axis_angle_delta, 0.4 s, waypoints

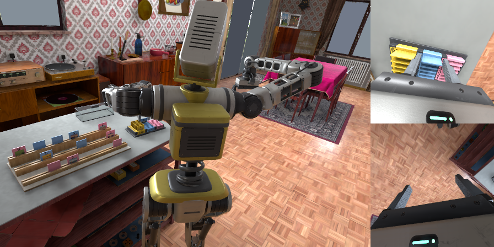R 350 -356 270, 0 0 -100, 0 100 0, 110. L 565 151 51, 0 0 -100, 52 -86 0, 53. Base. Camera -728 207 684, 87 -21 -44, -19 -98 10

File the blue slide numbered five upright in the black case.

right position: 0.0 0.0 0.0
left position: 0.0 0.0 1.0; rotation: 0.81 -0.58 0.07 0.1
base: 0.0 0.0 0.0
